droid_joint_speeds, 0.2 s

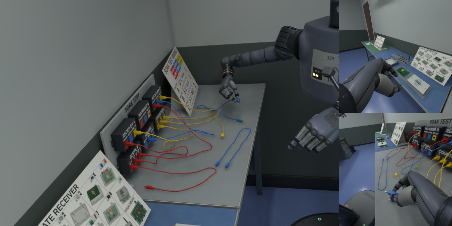R joints -56 42 59 78 118 -95 -51, 133 -547 117, -13 65 -75, 98 20 0, 0, tips 15 36 125, 16 57 126, 6 45 63, -10 43 56, -22 42 51. L joints 31 25 14 128 39 -98 47, 533 277 385, 41 -52 -75, -89 -40 -21, 11, tips 15 -28 124, 15 -65 126, 6 -43 74, -10 -40 66, -22 -39 59. Torso joints 758. Base. Camera 1181 953 953, -37 -82 -43, -87 47 -15

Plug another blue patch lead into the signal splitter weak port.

[0.21, -0.29, 0.41, 0.43, -0.28, 0.18, 0.88, 1.00, -0.001, -0.034, 0.014, -0.006, 0.030, 0.016, 0.000, 0.000, 0.000, 0.000, 0.000, 0.000, 0.000, 0.000, 0.000, 0.02, 0.00, -0.01, 0.00, 0.00, -0.01, 0.01, 0.89, 0.000, 0.000, 0.000, 0.000, 0.000, 0.000, 0.000, 0.000, 0.000, 0.000, 0.000, 0.000, 0.000, 0.000, 0.000, -0.005, 0.000, 0.000, 0.00]
